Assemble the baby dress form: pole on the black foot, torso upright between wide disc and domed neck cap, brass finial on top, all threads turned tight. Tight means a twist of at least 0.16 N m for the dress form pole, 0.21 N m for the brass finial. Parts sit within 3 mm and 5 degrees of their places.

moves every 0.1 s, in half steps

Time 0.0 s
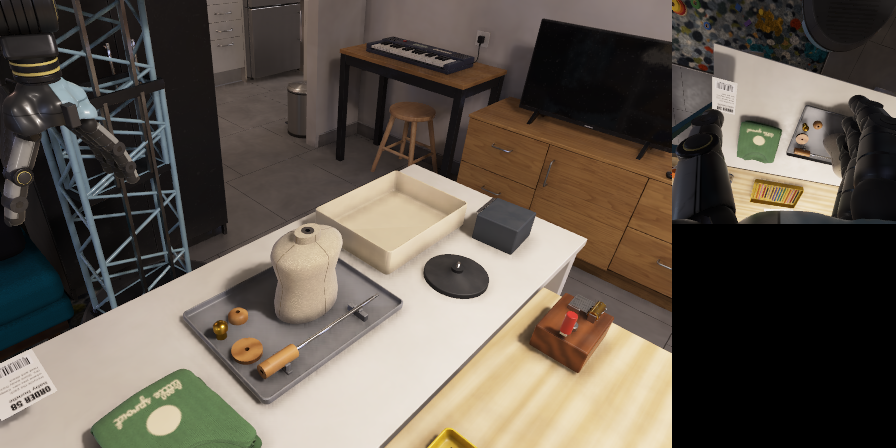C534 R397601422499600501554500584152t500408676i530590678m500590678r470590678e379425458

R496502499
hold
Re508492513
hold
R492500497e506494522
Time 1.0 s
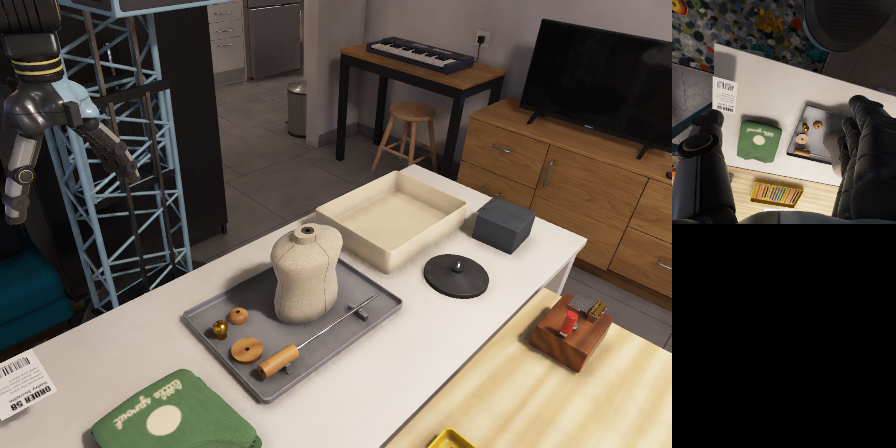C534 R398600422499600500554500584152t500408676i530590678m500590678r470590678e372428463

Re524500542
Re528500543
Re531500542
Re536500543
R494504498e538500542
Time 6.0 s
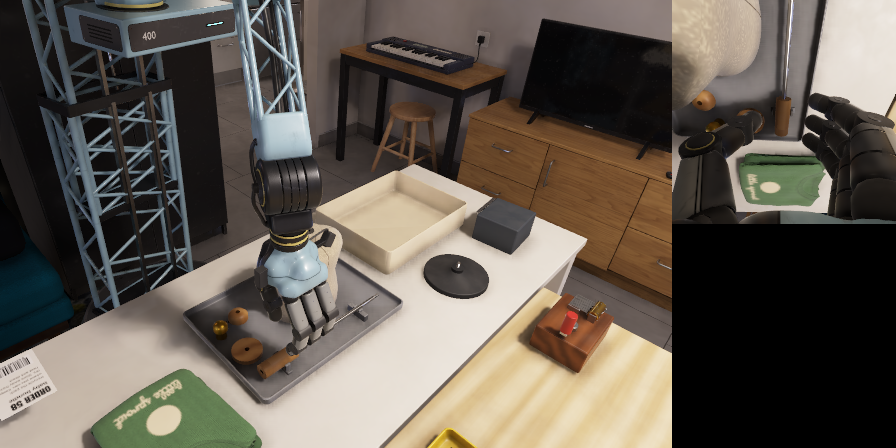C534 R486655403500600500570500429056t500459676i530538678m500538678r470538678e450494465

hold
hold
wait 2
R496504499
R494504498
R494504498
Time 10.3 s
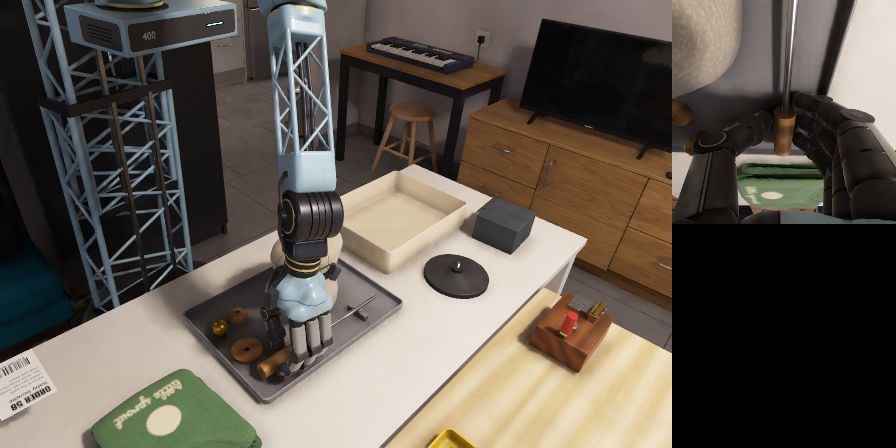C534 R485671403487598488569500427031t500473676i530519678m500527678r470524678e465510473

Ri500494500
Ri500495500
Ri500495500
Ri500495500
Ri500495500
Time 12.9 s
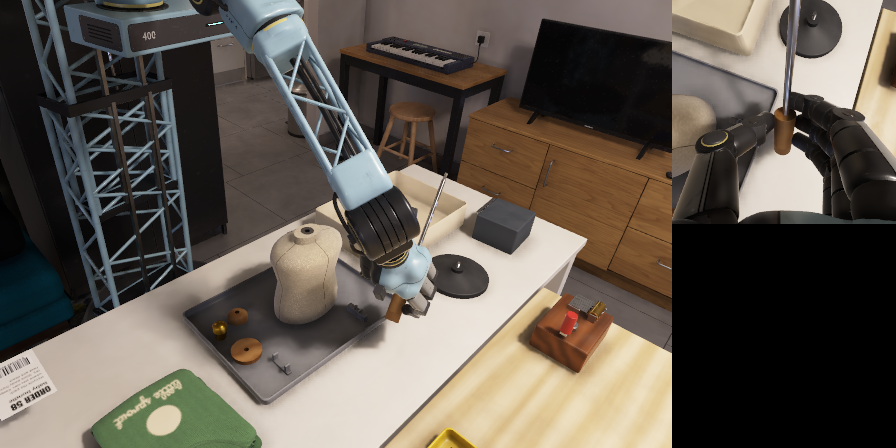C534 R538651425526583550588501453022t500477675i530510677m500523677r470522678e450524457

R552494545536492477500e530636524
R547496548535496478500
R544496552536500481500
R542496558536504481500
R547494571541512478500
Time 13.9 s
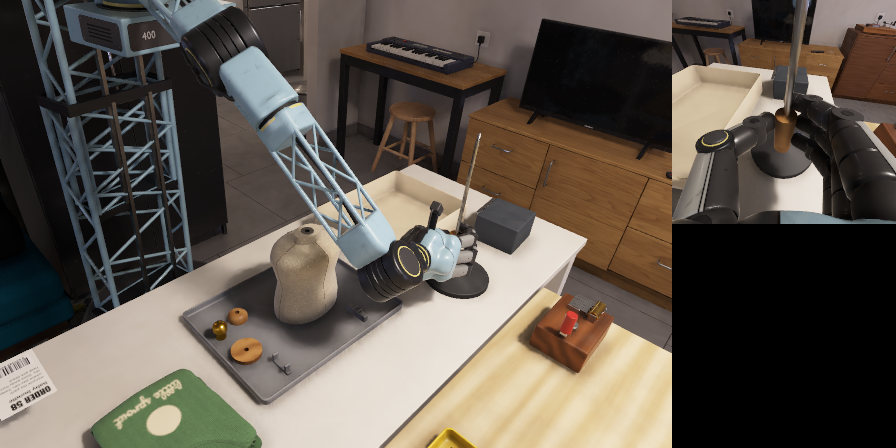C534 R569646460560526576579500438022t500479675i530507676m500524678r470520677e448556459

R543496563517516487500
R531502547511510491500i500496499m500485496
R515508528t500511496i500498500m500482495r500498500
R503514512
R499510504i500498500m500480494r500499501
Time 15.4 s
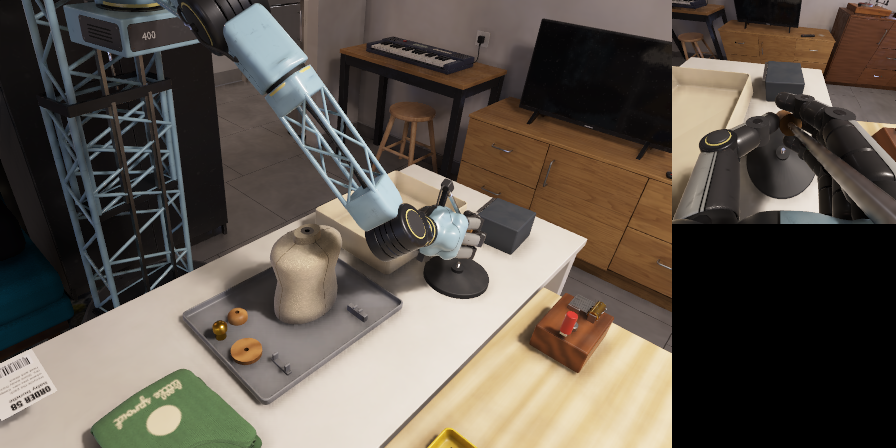C534 R574644468563542566573498432021t500483674i530498674m500528679r470510675e449538457

R496482502468502524500e567406551
R498484503467502525500e569410562
R499484504467502525500
R498488506467502525500
R500490507467502525500
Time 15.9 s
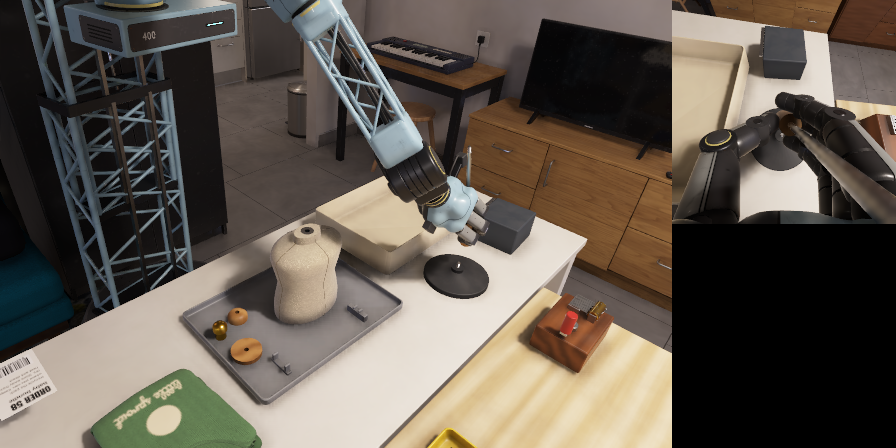C534 R575642469552571548572494431021t500483674i530498674m500528679r470510675e457511465

R501494508467500525500t500511497m500478493r500499500
R503498507465500524500
R503502507469500522500
R501504506473502520500t500513496i500499500
R498510506478500516500
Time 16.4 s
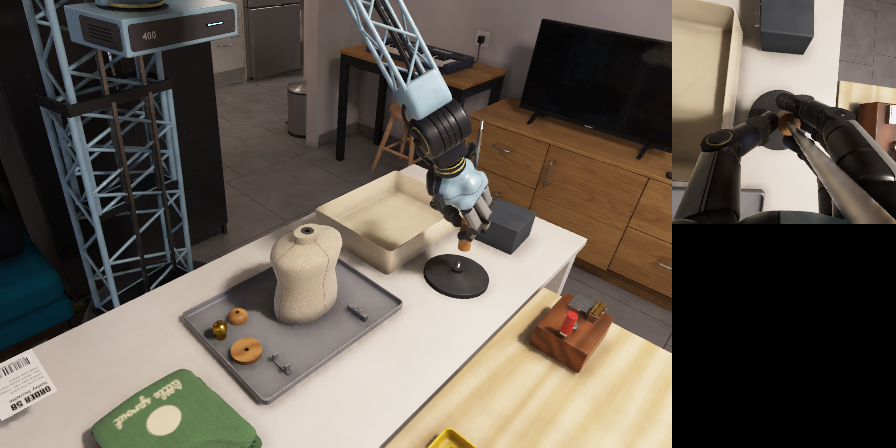C534 R575642470537589527574489433021t500482676i530498674m500527679r470509675e471496485

R499514504483500513500
R498516503t500514495i500498500m500477493r500498500
R497512500496500502500
hold
R494502498
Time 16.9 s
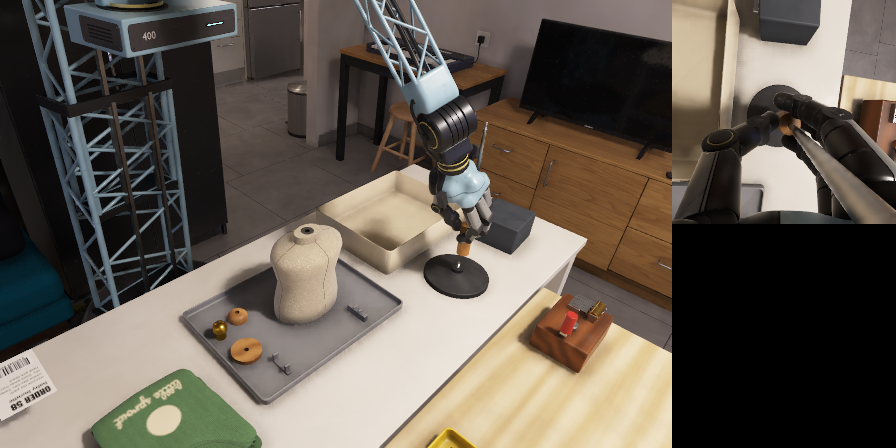C534 R576645471533592521574488434021t500482676i530496674m500527680r470507675e475496492

R494502498i500499499m500476491r500499499
hold
hold
R495504496502500501500
R495508496503500502500
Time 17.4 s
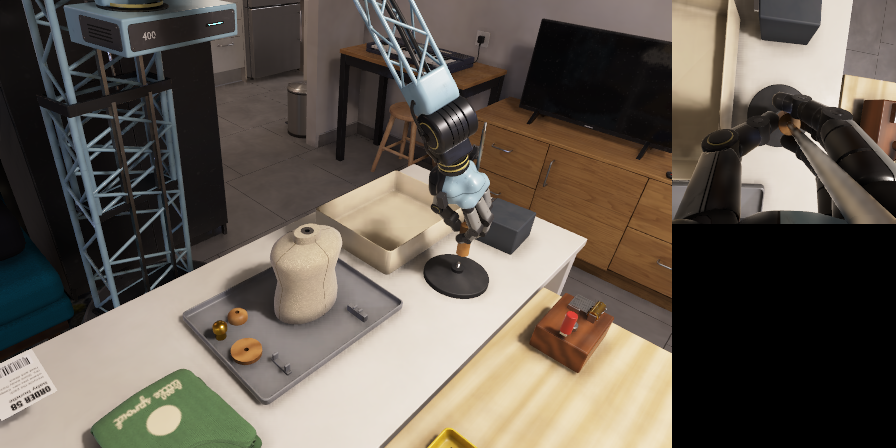C534 R576645471533592522574489434021t500482676i530495673m500527680r470506674e476496492

R495512496
R494512495504500501500
R494510495504500501500
R495510494504502501500
R495510496504502501500
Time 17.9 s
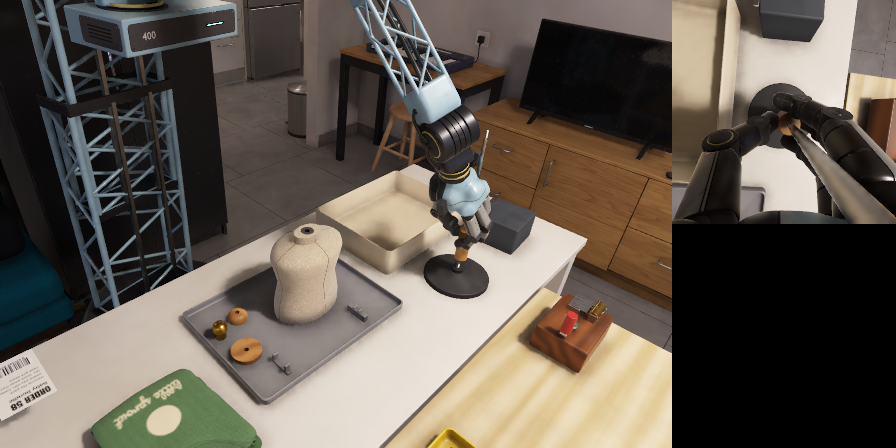C534 R576648470531592525574493433021t500482676i530495673m500527680r470506674e476500491

R495510496504500501500
R495508496
R495504496502500501500
hold
hold
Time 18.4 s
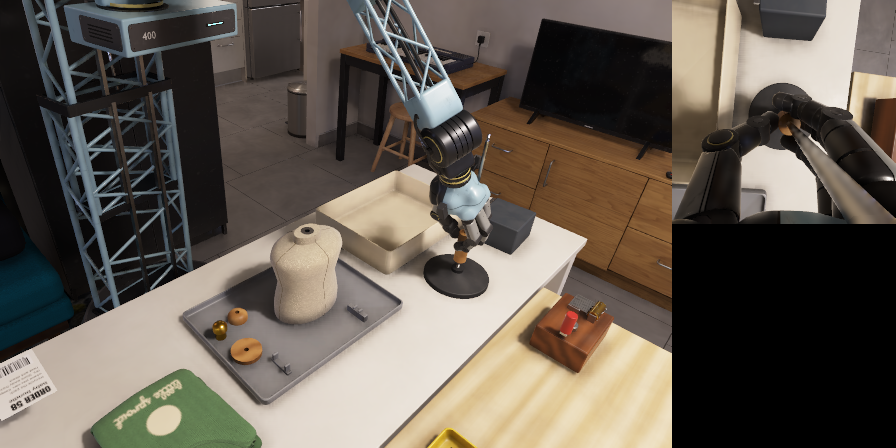C534 R576649470530592526575495434021t500482676i530495673m500527680r470506674e477503490

hold
hold
R494498498
hold
R495498496
hold
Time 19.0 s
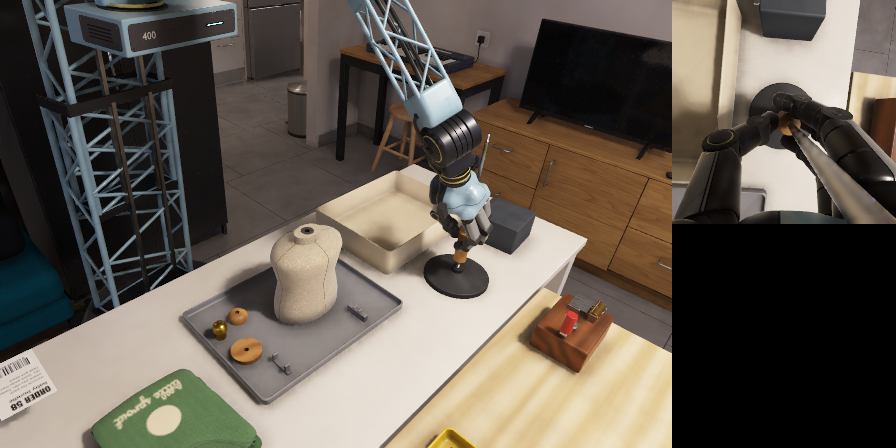C534 R575649469530592526575494434021t500482676i530495673m500527680r470506674e477503490

Rm500475491
hold
R494502498
R494506498
R494510498
R497512498498500499500
R497512498
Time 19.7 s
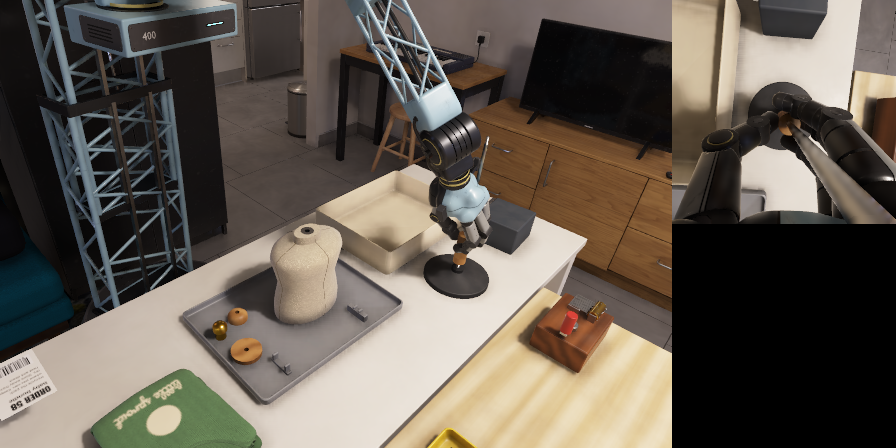C534 R575651469530592526575494434021t500482676i530495673m500527680r470506674e477504490

R496512499
R494512498
R494512498
R494512498
R496512499
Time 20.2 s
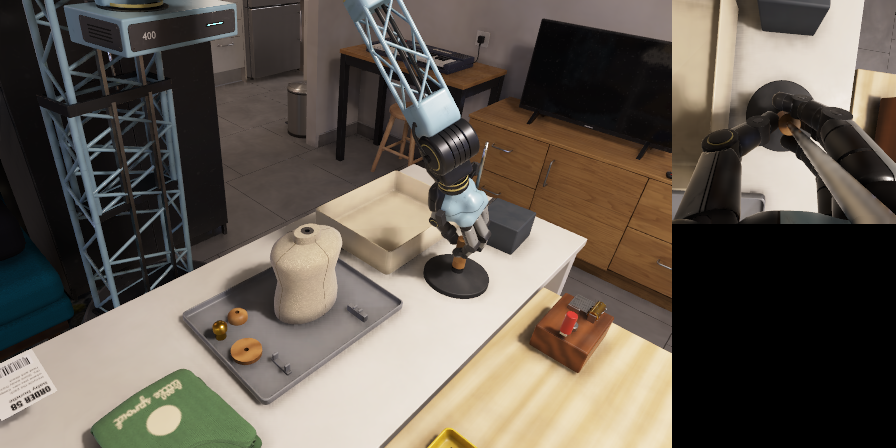C534 R575653469531592526575494434021t500482676i530495673m500527680r470506674e477506490

R496498502
hold
hold
R494498501
hold
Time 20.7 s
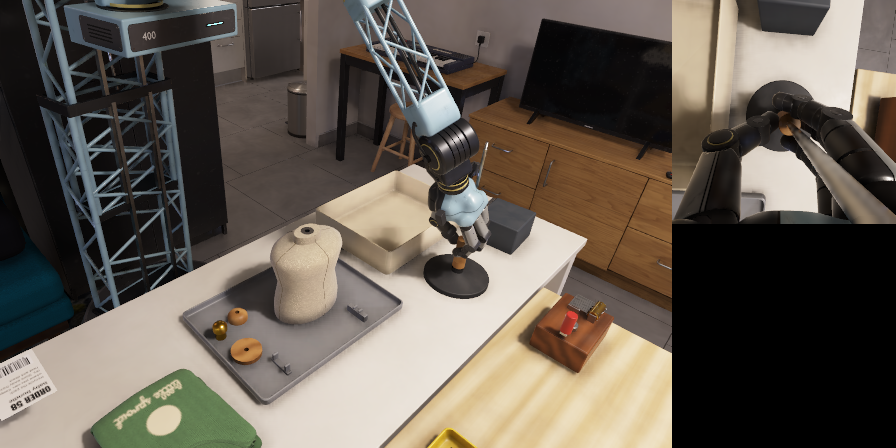C534 R575653469531592526575494434021t500482676i530495673m500527680r470506674e477506490

hold
Rt500511497i500503502m500478493r500503502
Rt500493504i500524510m500493499r500527509
Rt500466509i500567512m500524505r500561510
Rt500440504i500605495m500540504r500589496
Rt500441499i500603475m500553500r500590475
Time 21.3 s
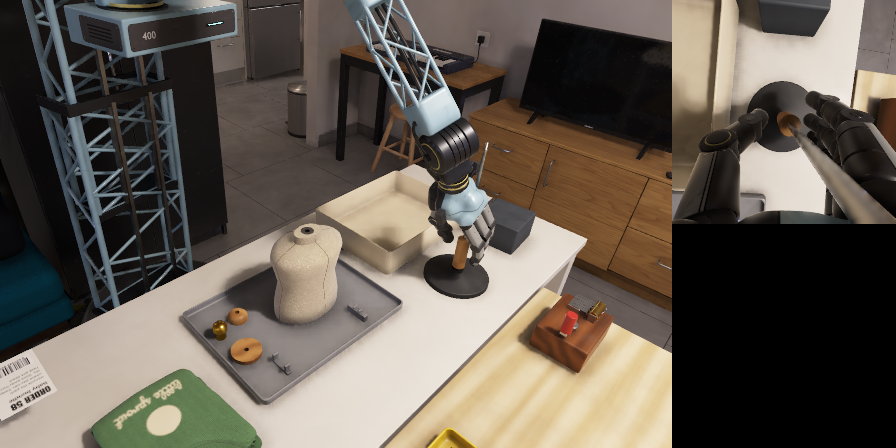C534 R575653470531592526575494434067t500456684i530555687m500546685r470562685e477505490

Rt500453492m500544493r500559474
Rt500473492i500528482m500527493r500529482
Rt500485495i500512491r500511491
Rt500494498r500505496
R491496496t500499499m500498500
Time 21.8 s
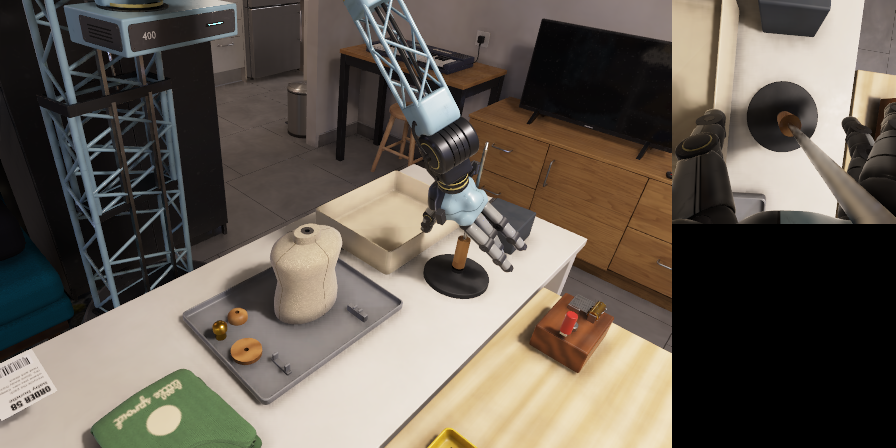C534 R575653470531592526575494434152t500410677i530623659m500590678r470622659e477505490

R480482493t500505499m500494500
R474464491t500508499m500490500
R471442492t500509499m500490500
R476422495502500501500t500510499m500490499
R482404497t500508500m500490500
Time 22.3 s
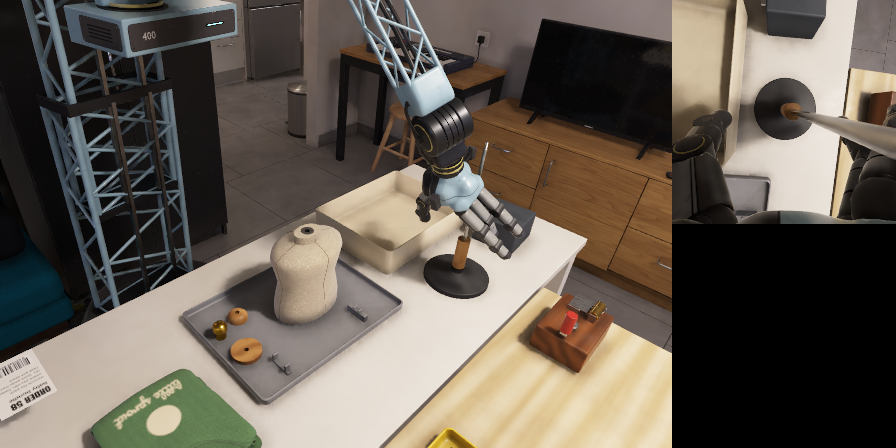C534 R571642468531592525574493434133t500420676i530625657m500577678r470625657e473494489

R491394496500498503500t500507500m500489500
R498390496495494506500t500506500m500489500
R508388499491488513500t500507500m500496500
R516388504482480522500t500507500m500496500
R521390505475474529500m500499500e574512623
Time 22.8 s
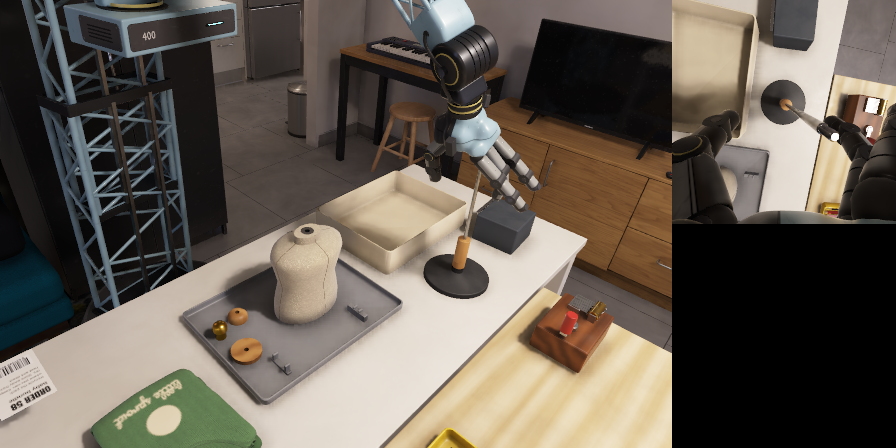C534 R571614468522595521580495440112t500430676i530625657m500565678r470624657e472476500

R523396506472472529500t500500501i500498501m500491500r500499501
R523408506472476525500t500498500i500500499m500500499r500500499
R516424502477482518500t500501499i500501499m500500499
R510440500483488513500t500505499m500503500r500501499
R504460501491492509500t500507500i500499502m500490501r500501499
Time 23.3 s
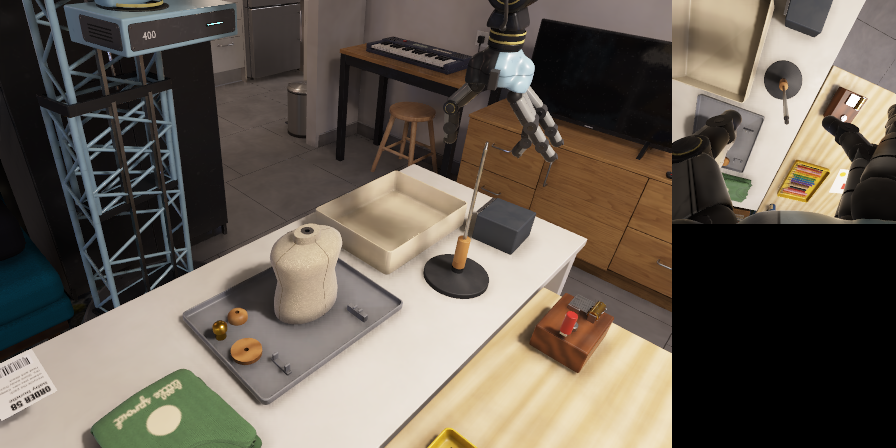C534 R576592468502600503590499456107t500432676i530625656m500562678r470621661e478471519

R503478500494496505500t500503500i500500501m500500501r500505496
hold
R498498499
Rr500501499
R495500496
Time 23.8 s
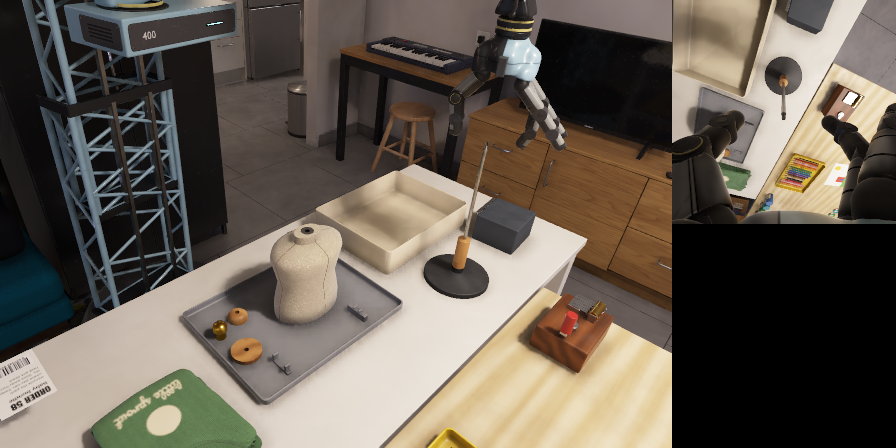C534 R577589469499600500590500457103t500435676i530624658m500561679r470625657e479471521

R495502496500486500500t500501500m500499500
R495506496500450500500t500505500m500495500
R495510496501420498500t500508500m500491500
R494512495501408498500t500511500m500489500
R494512495500406500500t500509500m500489500
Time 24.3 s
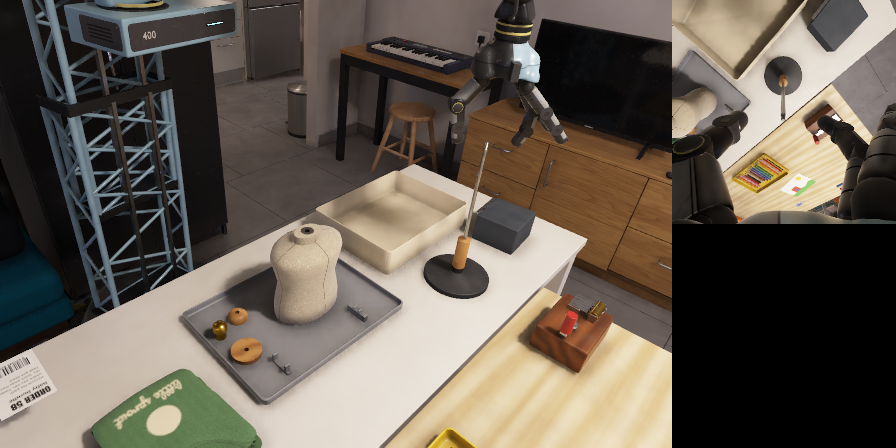C534 R577591468500600500600500504089t500442676i530623658m500554679r470625657e477471516

R494514498500406500500t500507500m500489500
R496514499500406500500t500505500m500489500
R495514496500408500500t500506500m500489500
R495512496501408498500t500508500m500488500e529562494
R495512496501406498500t500511500m500488500
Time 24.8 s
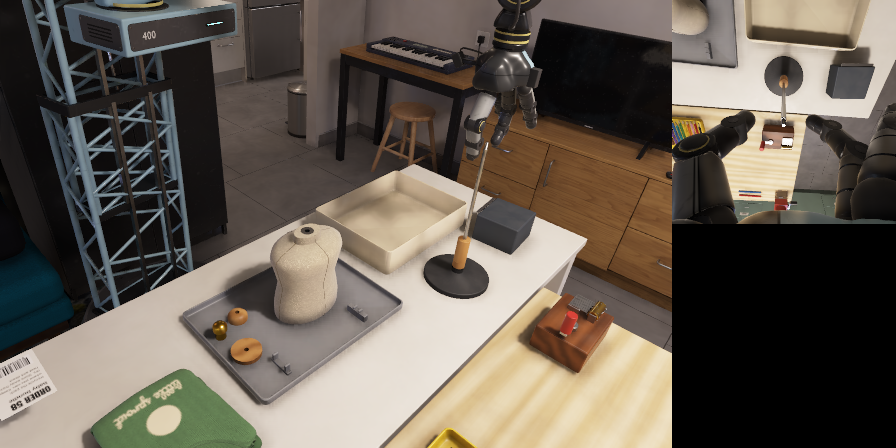C534 R577594468499600500563500578063t500451676i530623658m500538679r470625657e474473509

R494512498500406500500t500512499m500488499
R495512496498406499500t500512499m500488499
R495512496500406500500t500512500m500493500
R495512496500408500500t500512500m500495500
R495514496501408498500t500512500m500495500
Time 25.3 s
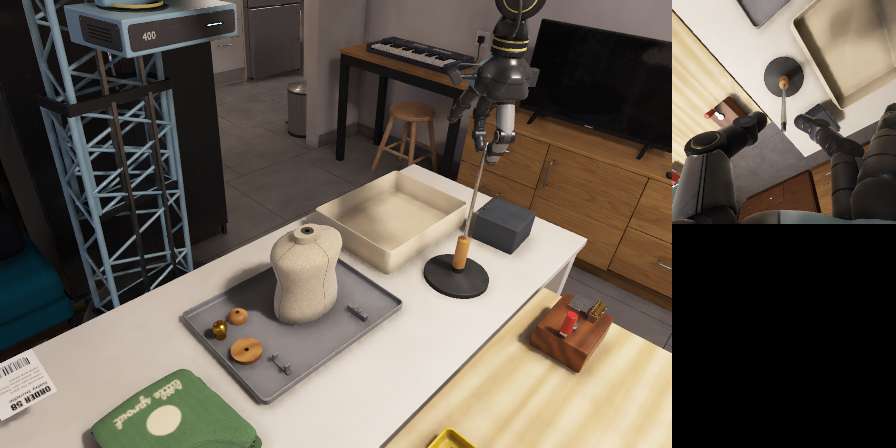C534 R577597468499600500482500598033t500467676i530623658m500523678r470625657e472475501

R494514498501406498500t500505500m500498500
R494514495500406500500t500505499i500499500m500489497r500497502
R495512496500410500500t500501500i500501499m500499500r500500499
R497508498501438498500t500505500i500502498r500501499
R496504499501474498500t500502500m500499500
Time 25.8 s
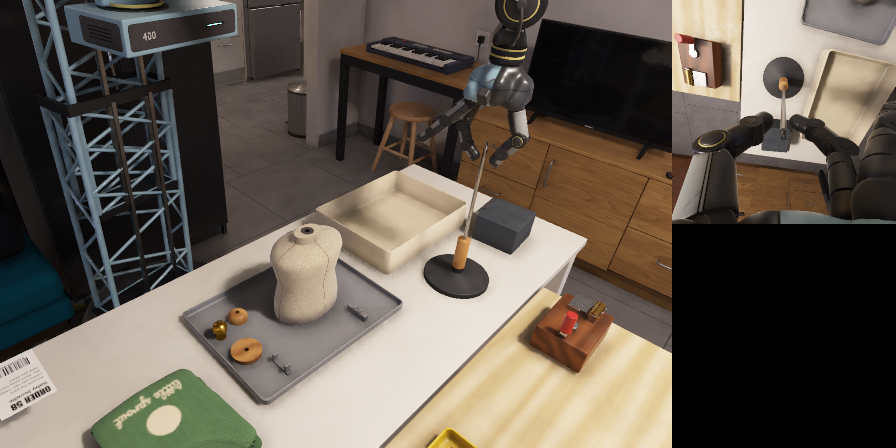C534 R577600468499600500419499558020t500475676i530621660m500518678r470624657e469478494

Rt500508497i500501499m500488495r500497503
Rt500501500i500503497m500501500r500500501
Rt500501501i500505496
Ri500505496m500509503
Rm500504502
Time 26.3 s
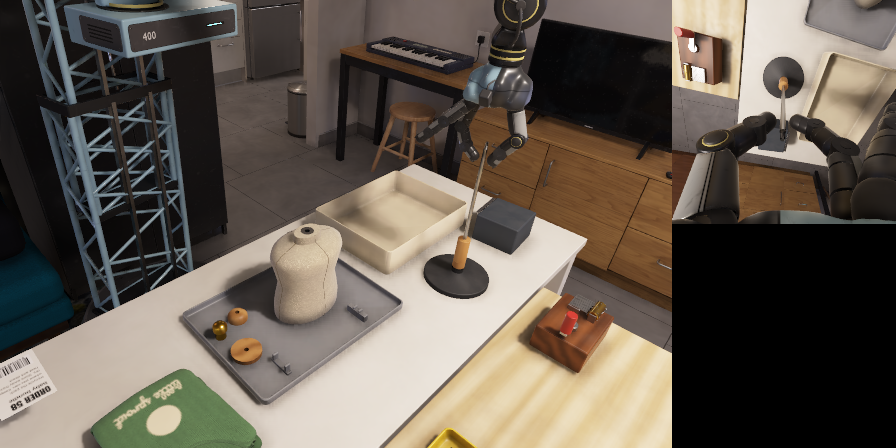C534 R576600468499600500418499557017t500478676i530624658m500518677r470624657e469478494

Rm500501501
hold
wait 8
R499500502t500503500m500496500
R500498503t500505500m500494500
Rt500506500
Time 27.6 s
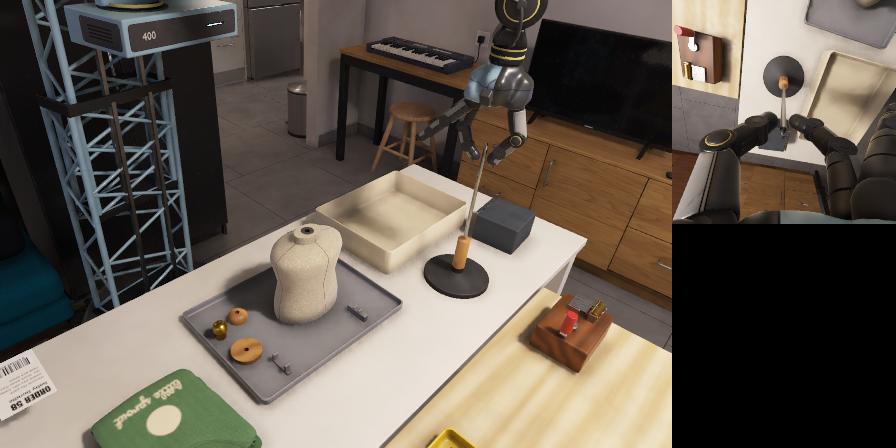C534 R577600468499600500418499557011t500481676i530623658m500516679r470624657e469478494

Rt500505500m500494500
Rt500505500m500494500
Rt500506500m500494500
Rt500504498i500501499m500494497
R497502498500506500500t500510495i500498502m500484492r500495505
R497502498500536500500t500515492i500494505m500476487r500493506
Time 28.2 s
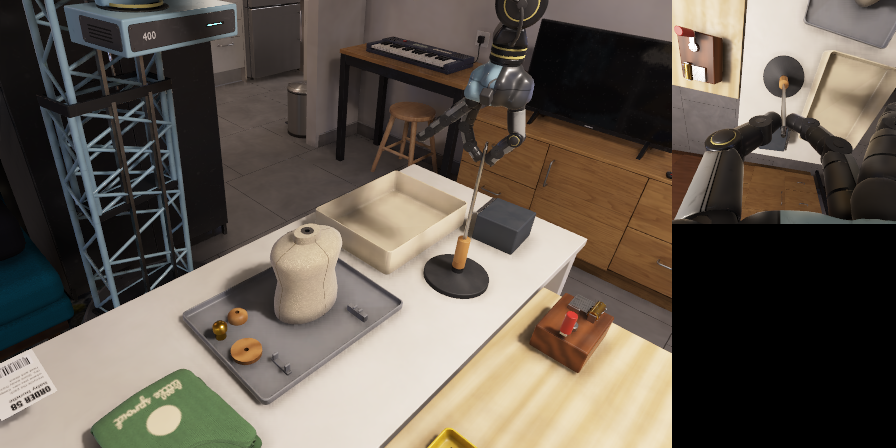C534 R577600468499600500418499557004t500485677i530623659m500512679r470624657e469478494

R497500498500570500500t500517492i500491507m500474486r500493506
R496500499501590498500i500491507r500492506
R496500499501594498500i500492506r500492506
R497498498500594500500i500492505r500492506
R496498499500596500500i500493505r500492505e558546556
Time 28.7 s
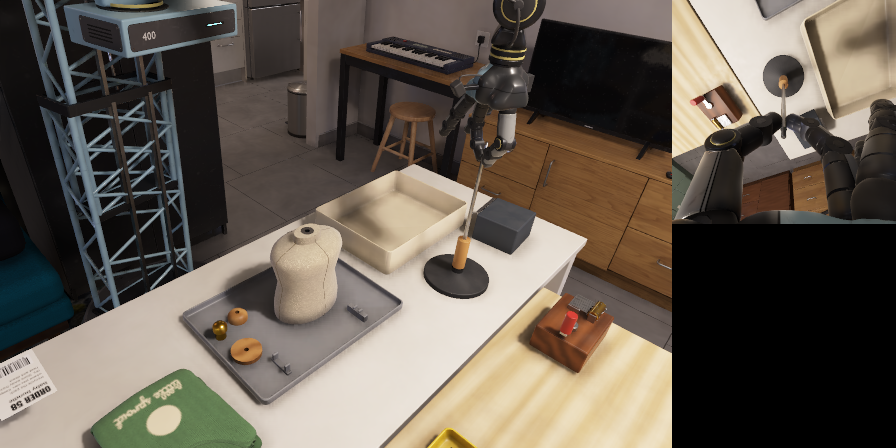C534 R577600468500600501480499598002t500486675i530610668m500511678r470612668e472477500

R496498499500596500500i500494504m500474487r500492505
R496498499500596500500i500494503
R497500498500594500500i500499501r500494503
R496500499500594500500i500499501
R496498499500596500500i500498501r500496502
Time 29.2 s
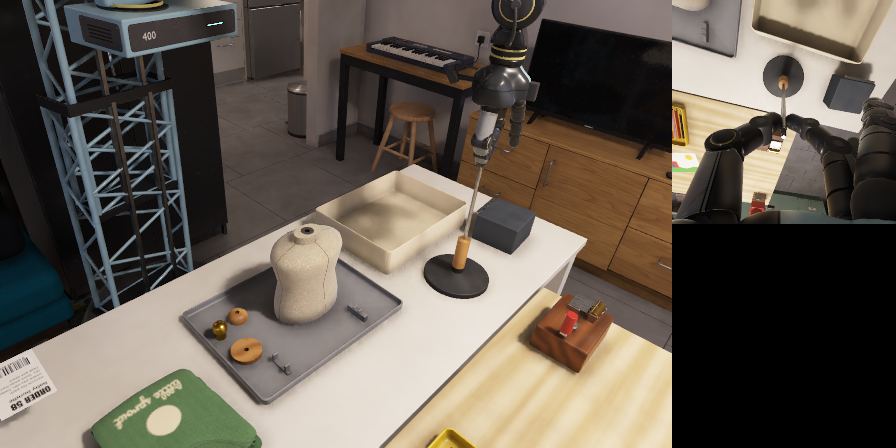C534 R577600468500600500562500579001t500486675i530606672m500511678r470601674e476476508

R494500498500596500500i500502498r500495502
R496500499501596498500
R496498499501596498500i500499500r500496502
R496500499502596501500i500495503r500497501
R496500499502594501500i500493504
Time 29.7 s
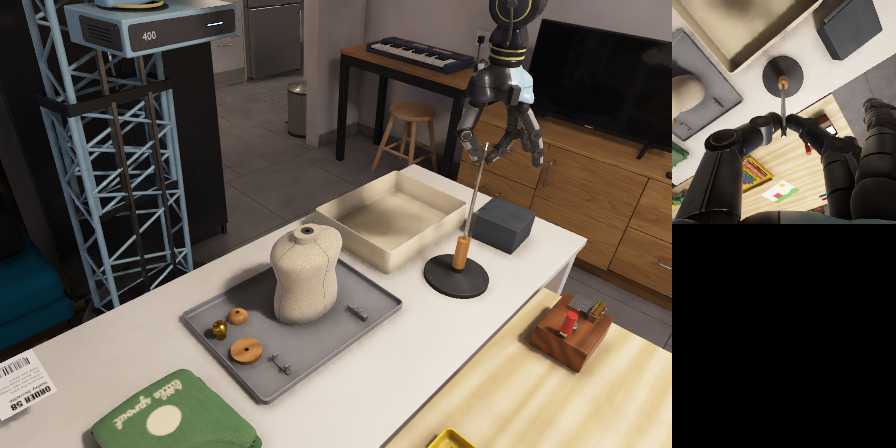C534 R577600468500600500600500503002t500486675i530603672m500511678r470596676e479476515

R496498499500594500500
R494498498500596500500e546560545
R496500499500596500500
R496500499501594498500
R495498496501592498500
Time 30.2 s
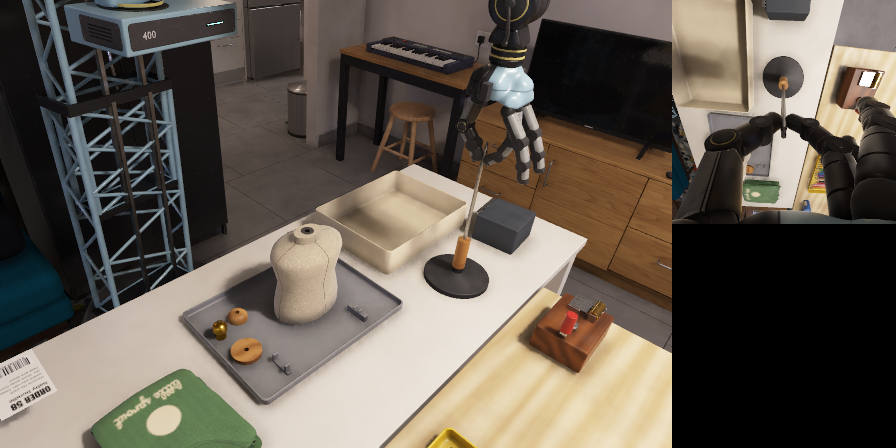C534 R577600468500600500568500426002t500486675i530599675m500511678r470594676e483477523

R497498498501592498500
R497500498502592501500
R496498499502592501500
R497498498500592500500
R496500499501592498500e537566534
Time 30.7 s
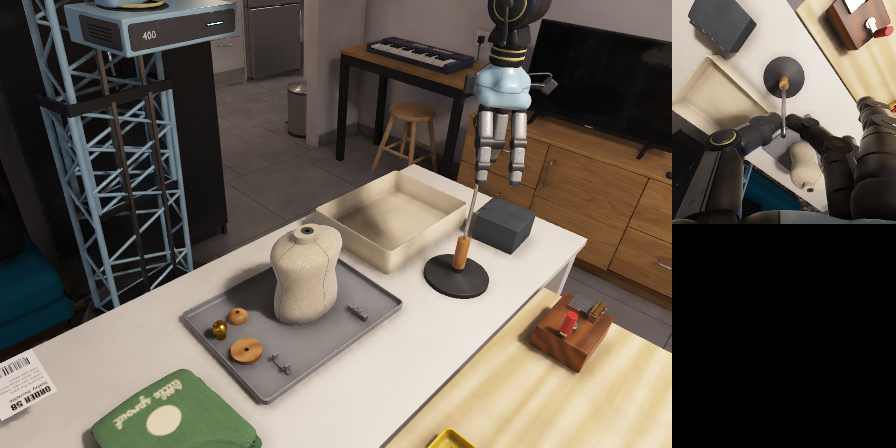C534 R577600468499600500491500400002t500486675i530599675m500511678r470594676e485480528

R496498499501592498500
R497500498500590500500
R495500496500590500500
R495498496501592498500
R495498496501592498500
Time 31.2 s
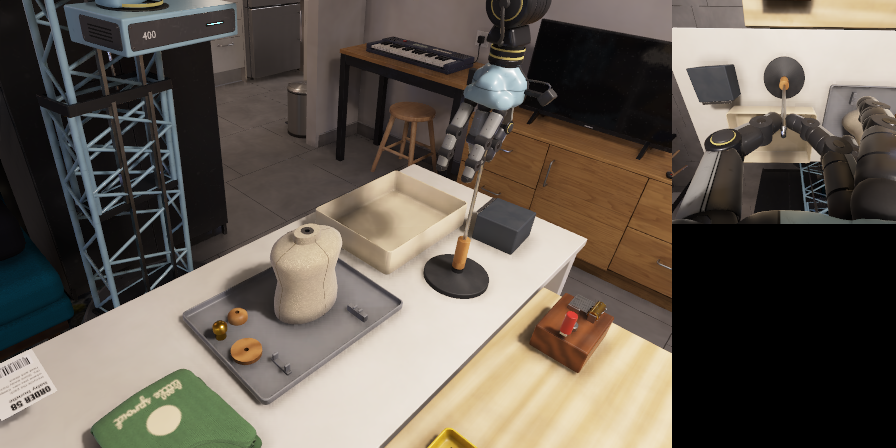C534 R577600468500600500421500439002t500486675i530599675m500511678r470594676e488483535

R497500498500592500500
R497500498500592500500e531574525
R495500496501592498500e536586538
R495500496501594498500e543608553
R494500498500596500500e546626555
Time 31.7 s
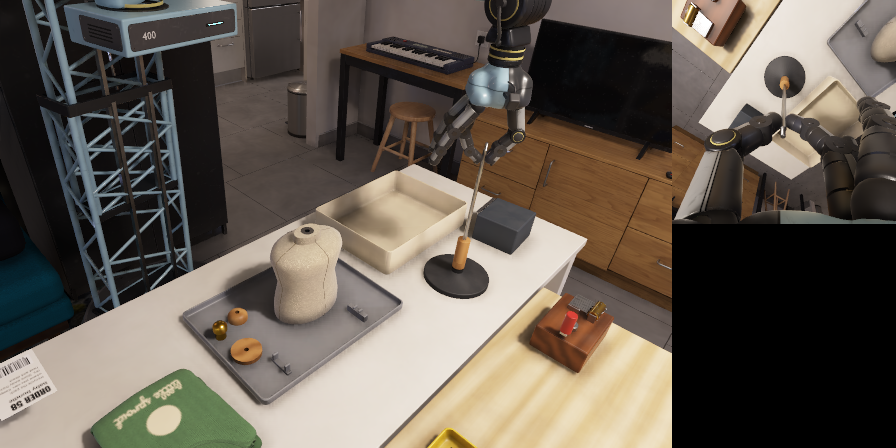C534 R577600468500600500402500519002t500486675i530599675m500511678r470594676e493492544

R496500499500580500500e537616541
R496498499500544500500
hold
R495498496
hold
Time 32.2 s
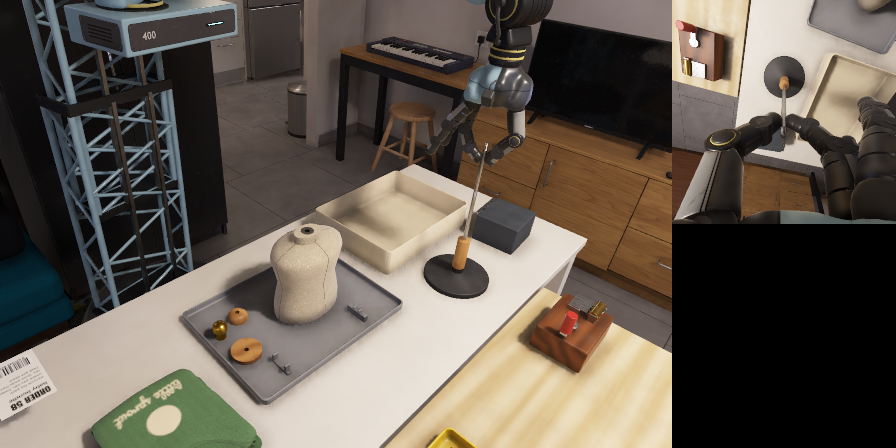C534 R577601468500600500415500553002t500486675i530599675m500511678r470594676e496501551

Rt500509496m500485493
R495496496t500501500m500498500
R495496496500482500500t500499500m500501500e504526481
R495498496500444500500e495496459
R494498495501414498500t500500499m500501499e486474441
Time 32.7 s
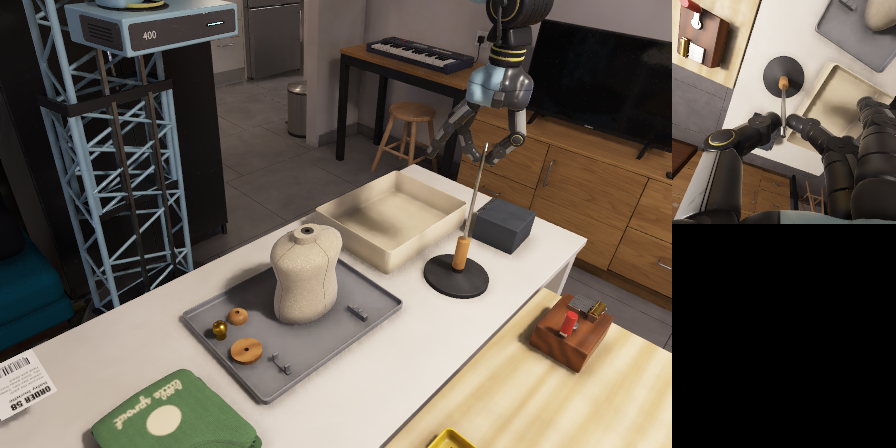C534 R577601469499600500404499530006t500484676i530599675m500513678r470594676e495497548

R495496494501406498500t500499499e480470429
R496494495498406499500t500496500m500504500e486486438
R497494498498408499500t500496499
R496498499500408500500t500497500m500503500
R496500499500408500500t500499500i500511494m500502500r500513494
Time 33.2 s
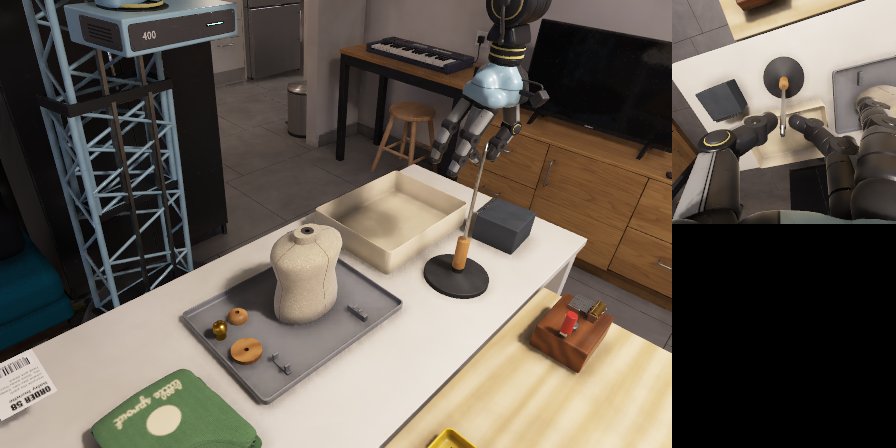C534 R577600468499600500415499448013t500480675i530599675m500516678r470594676e488483535

R497500498500408500500t500501500i500515490r500517491
R495498496500410500500i500518487r500520488
R497498498501410498500i500514489r500516489
R497500498501410498500i500511491r500514490
R497502498500408500500i500507495r500509493
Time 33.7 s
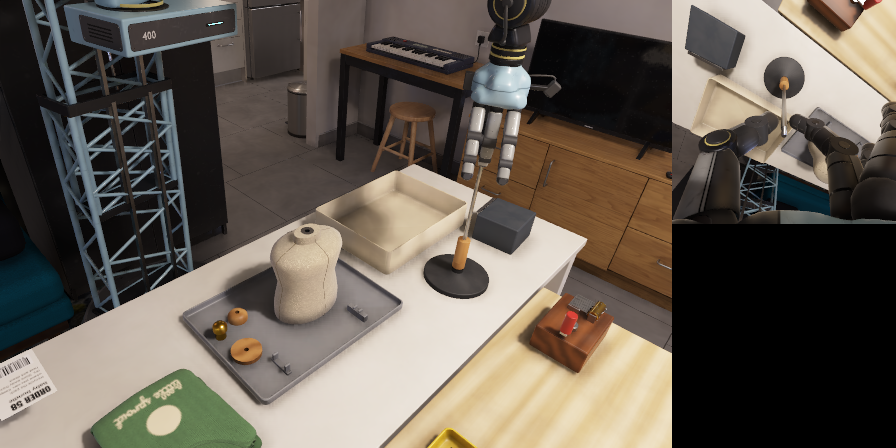C534 R577600468500600500481500402013t500481675i530621659m500517678r470621660e485480528

R495500496498408499500i500504497r500505496
R496498499500408500500r500502498e517546490
R494498498500410500500
R497500498500410500500
R497502498500408500500r500503497
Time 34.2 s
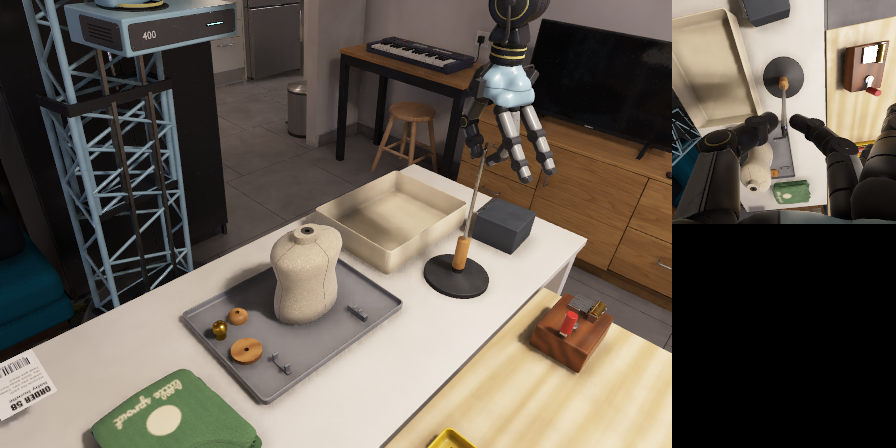C534 R577600468499600500560500420013t500481675i530624657m500517678r470621660e482477523

R495500496500406500500
R496500499501406498500
R495498496501406498500
R495500496500406500500
R497500498500404500500
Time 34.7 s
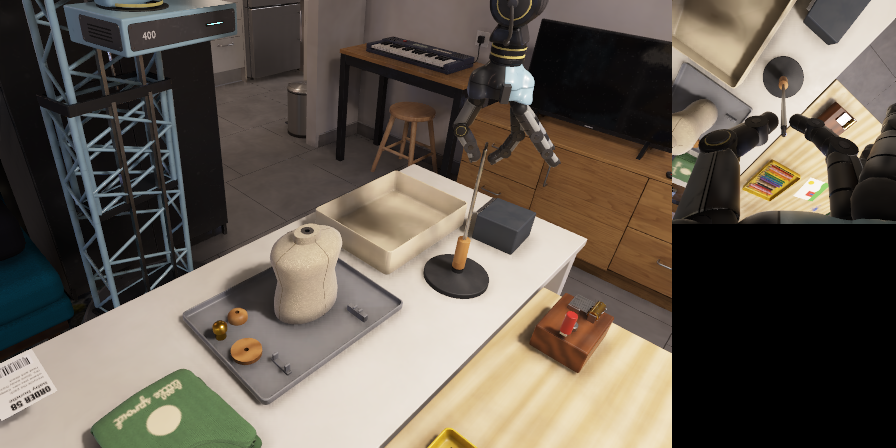C534 R577600468500600500600500493013t500481675i530624657m500517678r470622660e479476515

R496500499500404500500r500504496e523554495
R496500499500404500500
R496500499500406500500
R497500498500406500500
R495502496500406500500
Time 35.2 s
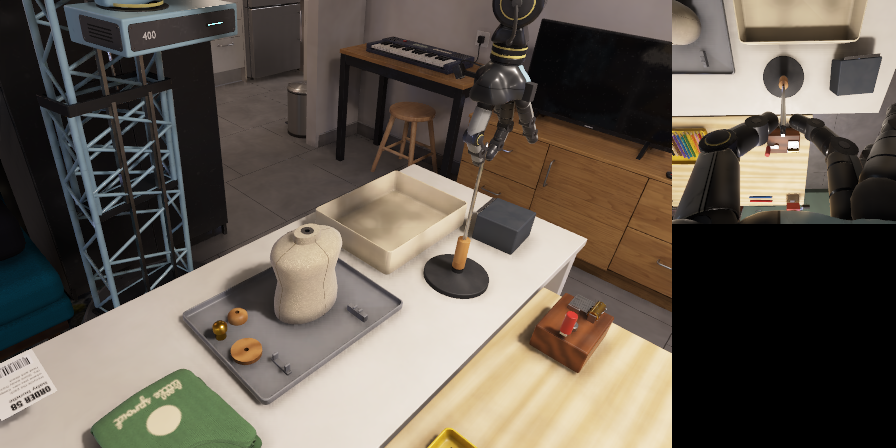C534 R577600468499600500570501572013t500481675i530624657m500517678r470622660e476476508

R494502498501404498500
R494500498501404498500
R494500498498404499500
R496500499498406499500
R497500498500406500500
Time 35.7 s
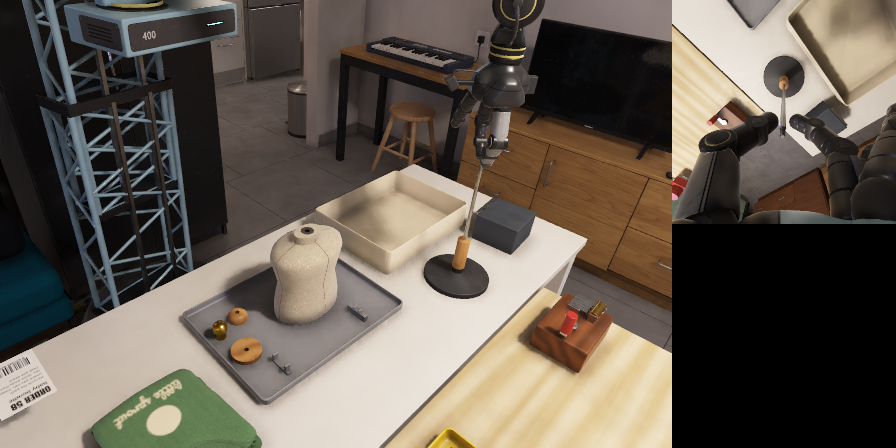C534 R577600469500600500491500600013t500481675i530624657m500517678r470622660e472476501

R497500498500404500500
R495500496500406500500
R496500499501408498500
R497500498501410498500
R497502498500438500500
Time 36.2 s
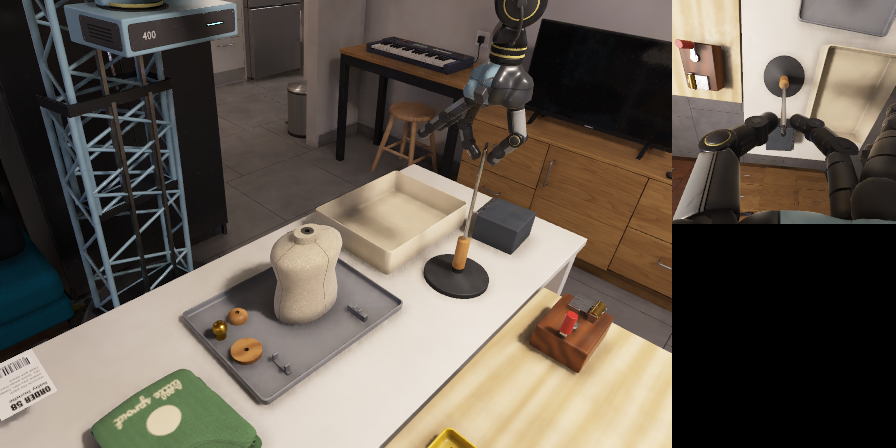C534 R577600468500600500420500560013t500481675i530624657m500517678r470622660e468478493

R496502499500474500500
R496500502
hold
Rm500499500r500503497
R495502496t500503501m500495500
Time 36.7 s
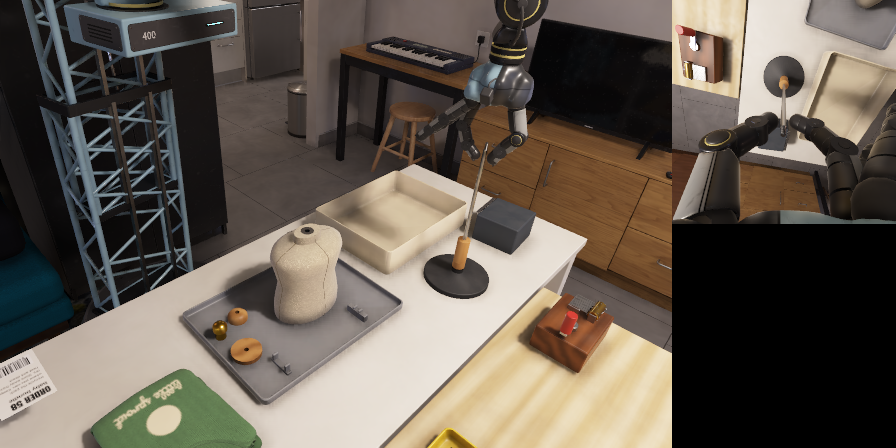C534 R577600468500600500417500556013t500481675i530624657m500517678r470621660e468479492

R497504498t500504501
Rt500504500m500495500
Rt500505500m500495500
Rt500506500m500499500
Rt500505498i500499501m500492496r500503497
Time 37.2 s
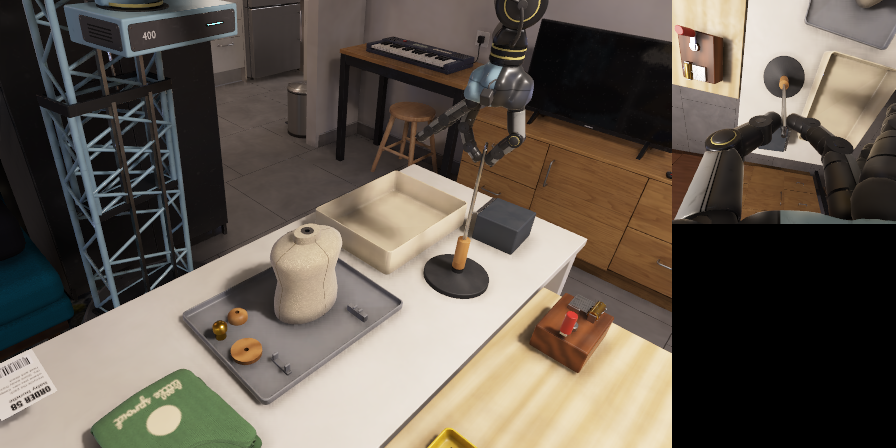C534 R577600468500600500417500556005t500485677i530624657m500513679r470621661e468479492

Rt500511495i500495504m500482491r500499500
R496502499500502500500t500516492i500493506m500473486r500496503
R496500499500530500500t500516492i500493506r500494505
R496500499501566498500t500516492i500492506m500474487r500495504
R496500499501588498500i500492506r500496502
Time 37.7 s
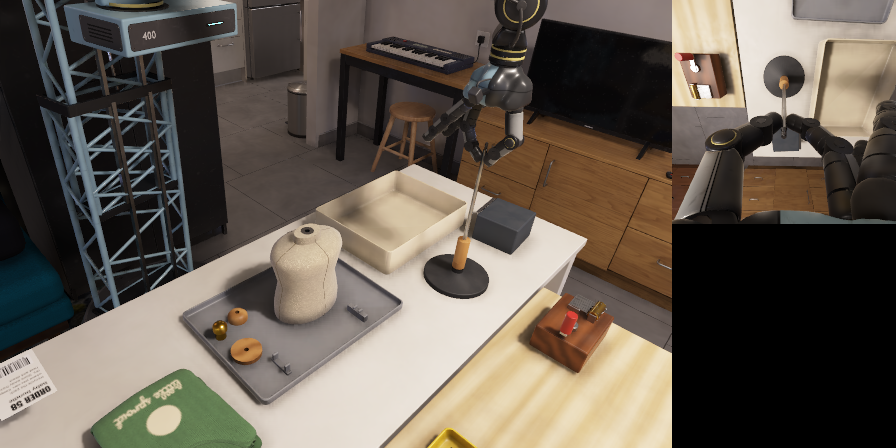C534 R577600468500600500438500579002t500486676i530615665m500511678r470612668e469478494

R496498499500594500500i500492506r500497502e555542557
R497498498500594500500i500492505r500498501
R497498500500594500500r500494503
R496498499501596498500
R497500498501596498500i500495503r500494503
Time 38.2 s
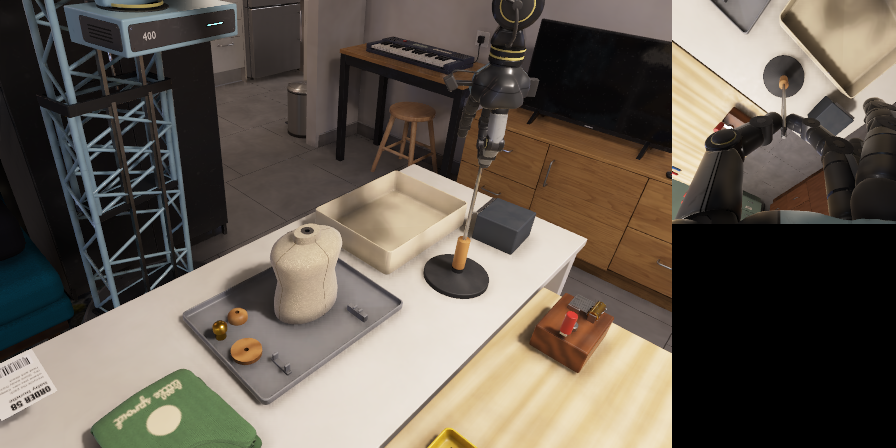C534 R577600468500600500520500598002t500486676i530605671m500511678r470603672e472476502

R497500498500596500500i500494503r500493503
R497498498502596501500
R496498499500596500500r500494503
R497500498500594500500i500496502r500496502
R497498498500594500500
